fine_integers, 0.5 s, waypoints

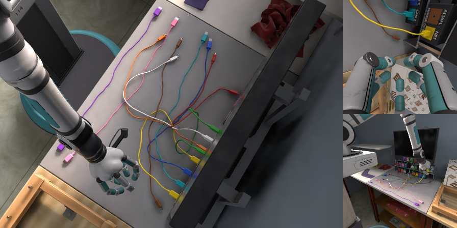R 617 -278 192, 59 -16 -79, 47 -73 49, 37, tips 0 -27 146, 25 -8 146, 15 21 146, -15 22 147, -25 -8 147. Base. Camera 748 -244 1274, -11 19 -98, 85 53 1
61714,-27760,19167,25197,8912,7497,3705,0,-2690,14649,2508,-849,14639,1528,2121,14627,-1544,2157,14669,-2519,-829,14683,0,0,0

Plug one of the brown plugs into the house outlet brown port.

68347,-27540,13771,24891,6723,7682,3721,0,-2699,14648,2518,-862,14635,1531,2137,14624,-1542,2174,14666,-2516,-868,14682,22,0,3
